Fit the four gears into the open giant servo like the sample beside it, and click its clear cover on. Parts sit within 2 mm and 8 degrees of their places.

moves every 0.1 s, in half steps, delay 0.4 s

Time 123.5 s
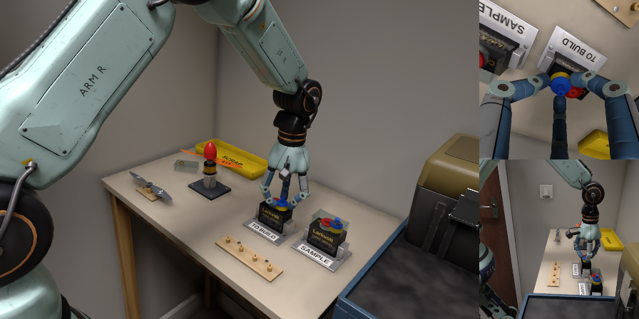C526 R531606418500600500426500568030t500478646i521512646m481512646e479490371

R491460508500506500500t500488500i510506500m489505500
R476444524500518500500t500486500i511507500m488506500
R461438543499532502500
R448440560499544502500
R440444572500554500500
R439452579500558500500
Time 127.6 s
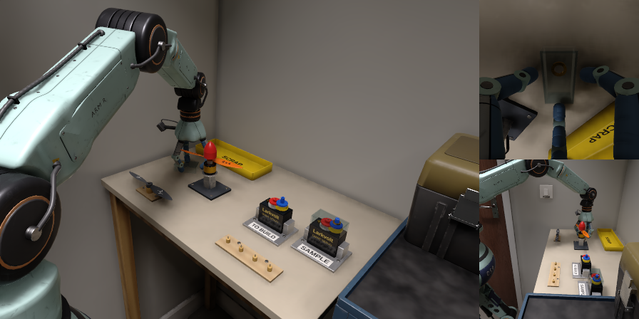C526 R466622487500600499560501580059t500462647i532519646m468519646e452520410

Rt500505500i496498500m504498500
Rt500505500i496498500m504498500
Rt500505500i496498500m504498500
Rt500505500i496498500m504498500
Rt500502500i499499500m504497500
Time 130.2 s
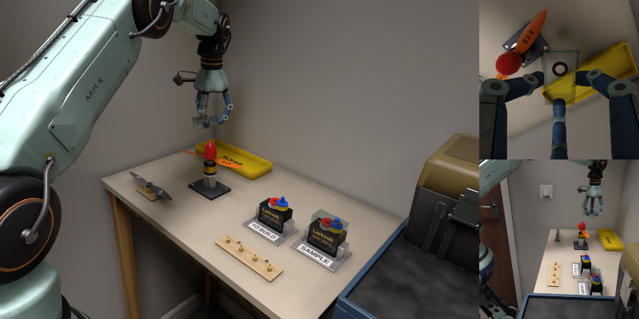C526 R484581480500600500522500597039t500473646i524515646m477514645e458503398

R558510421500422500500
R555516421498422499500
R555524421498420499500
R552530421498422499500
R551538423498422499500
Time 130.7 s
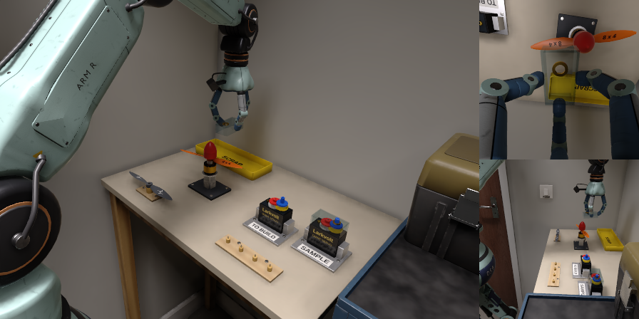C526 R500576460500600500451500587039t500473646i524515646m477514645e463491384

R549544426498420499500
R545552430498422499500
R539556436500428500500
R531558452500440500500
R519552469498458499500
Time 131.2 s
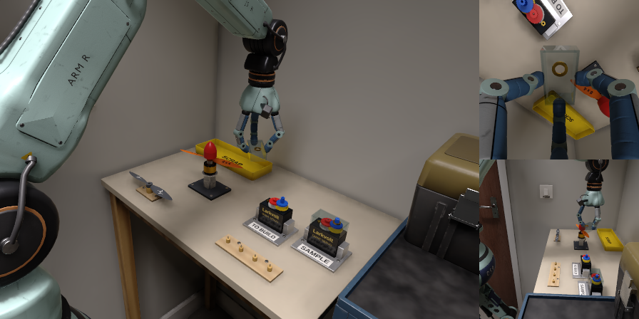C526 R515583439500600500405500532039t500473646i524515646m477513645e467485374

R509538484498478499500
R504520495i469479480m530484483
R500508500500498500500
hold
hold
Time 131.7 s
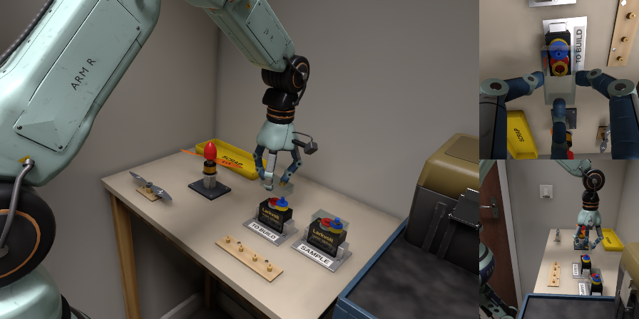C526 R524598424499600500403499474039t500473646i524515646m477513645e474487371

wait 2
R500502500
R502506501
R502510501500502500500
R500510500
R500510500
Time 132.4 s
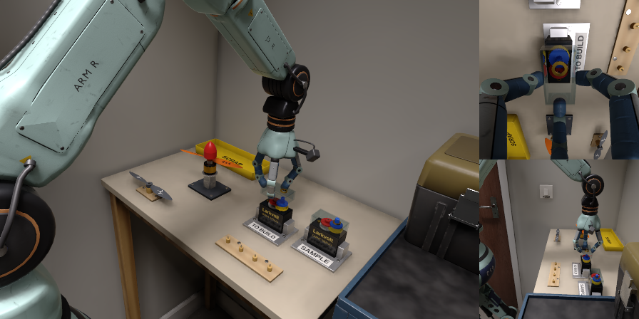C526 R524600423499600500404499470039t500473646i525514646m478514645e474488372

R500510500
R500510500
R500508500
R500508500
R500510500
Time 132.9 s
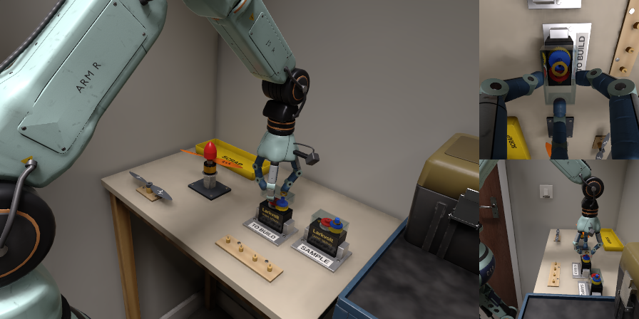C526 R525603423499600500404499471039t500473646i525514646m478514645e475489372

R500510500
R500510500
R500508500i469478479m529484483
hold
hold
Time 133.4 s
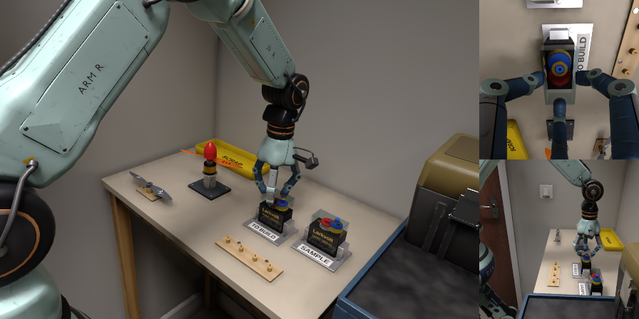C526 R525605423499600500404499471039t500473646i525514646m478514645e476490373

hold
R500502500
R500506500
R500510500
R500512500
R500516500t501526487m528483483
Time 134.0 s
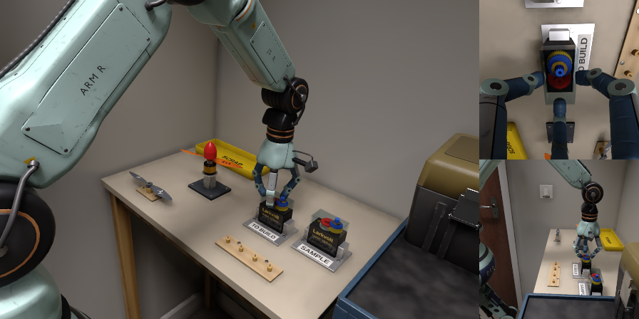C526 R525607423499600500404499471039t500473646i525514646m478514645e477490374

R500520500
R500524500
R498528499i468482481m529482481
R500532500
R500536500
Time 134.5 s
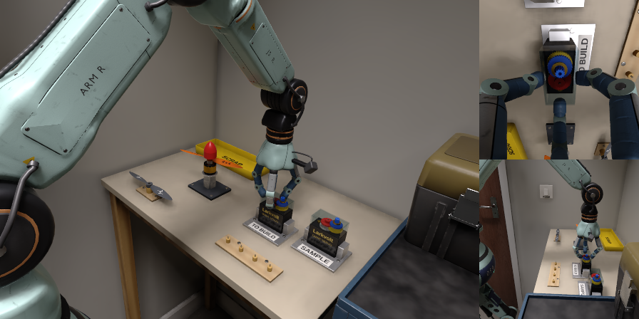C526 R525608423500600500404500471039t500473645i525514645m478514645e477491374

R500538497
R503502503500500500500t500524489m526483485
hold
hold
hold
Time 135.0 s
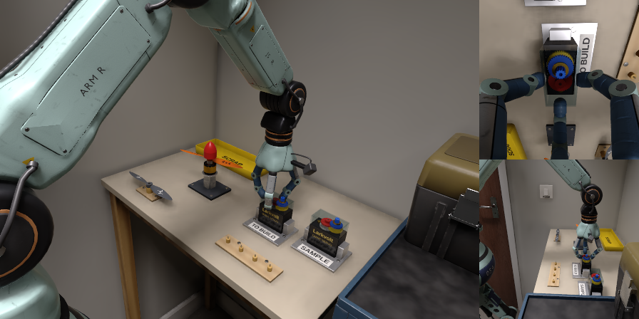C526 R524609424500600500404500471037t500474644i524516644m480514643e477491375

hold
hold
R503500500
R503496500
R503496503
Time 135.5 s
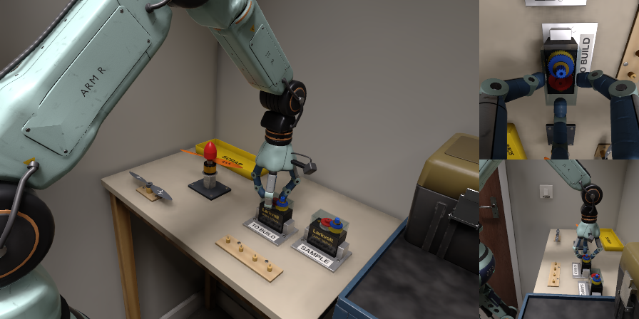C526 R525608424500600500404500471037t500474645i524517645m480514643e477491374

Ri469479481m527482484
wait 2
Rt500513495i483489492m515491493
R503498500t500501500i499500500m501500500
R503500500t500498500i501501500m498501500
Rt500496500i503502500m497502500
R502494501t500492500i506502500m493503501
R502482501t500491500i508501500m491503501
R498462499t500493501m491503502
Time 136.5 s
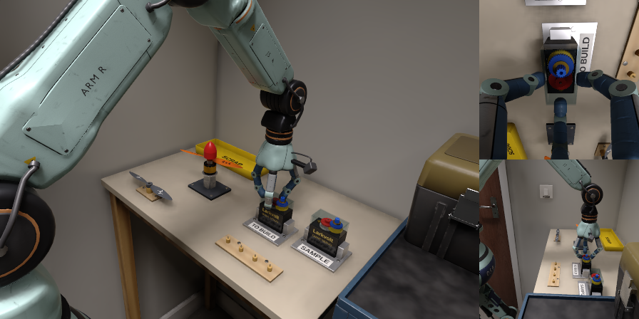C526 R524608424500600500404500471039t500473645i525517646m479514644e477491374

R495444496i503499500m495501501
R488434487
R481432479
R478444476
R479464479
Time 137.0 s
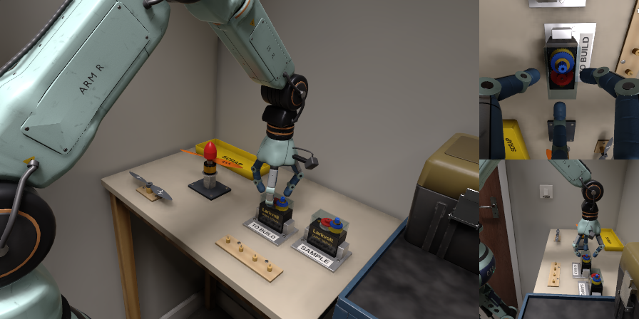C526 R525604424500600500404500471057t500464646i532520646m470518645e475489373

R488482487
R495494496
hold
hold
hold
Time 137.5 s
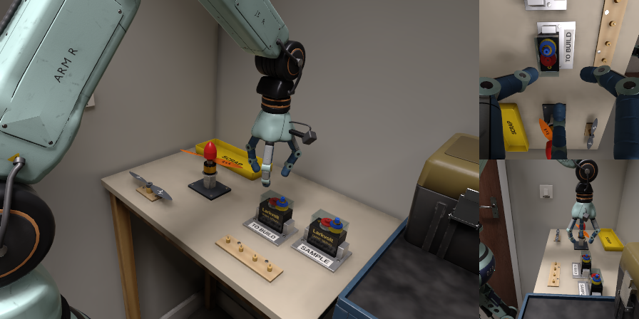C526 R520588419501600500404501471059t500463646i533519646m468518646e468480365

hold
hold
hold
hold
hold
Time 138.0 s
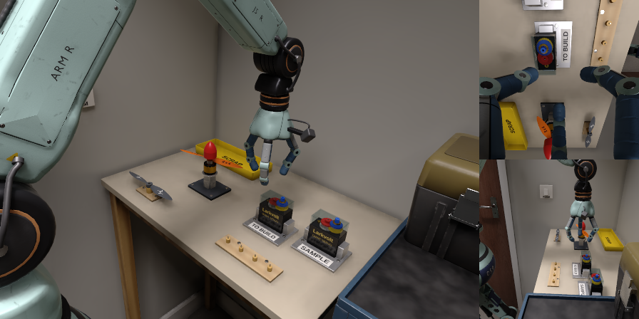C526 R520588419500600500404500471059t500463646i533519646m468518646e467480364

hold
hold
hold
hold
hold
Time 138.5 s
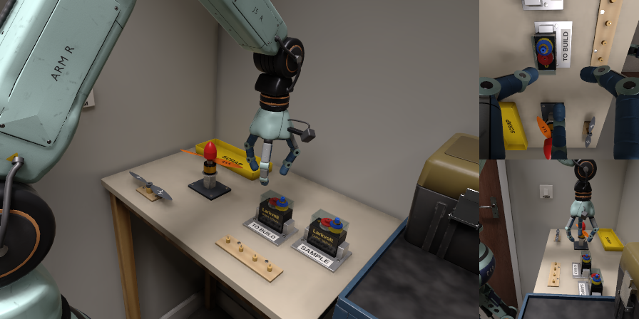C526 R520588419500600500404500471059t500463646i533519646m468518646e467480364

done
